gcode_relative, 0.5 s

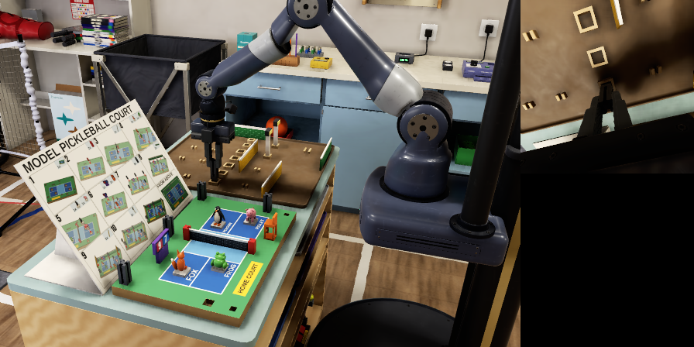R 598 -41 70, 0 0 -100, -100 1 0, 17. Base. Camera 120 1118 656, 25 -86 -44, -96 -29 1

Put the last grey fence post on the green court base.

G91 G1 X-20.0 Y52.7 Z74.7 A0.0 B0.0 C0.0 S0.0
